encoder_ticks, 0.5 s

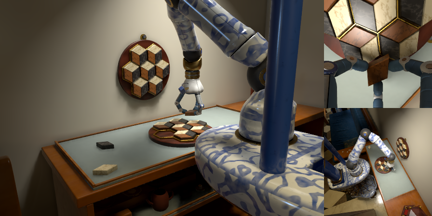R joints -33 45 -60 115 52 51 -48, 466 -93 67, 1 0 -100, 99 -13 1, 38, tips 0 -27 133, 23 14 132, -23 14 132. Torso joints 538. Base. Camera -343 622 374, 79 -55 -25, -58 -82 -3
1674,2562,1370,3355,2637,2631,1500,38,0,-27,133,23,14,132,-23,14,132,538,0,0,2048

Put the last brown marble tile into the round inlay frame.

1405,2567,1283,3459,2702,2635,1927,23,0,-23,131,20,11,130,-20,11,130,537,0,0,2048
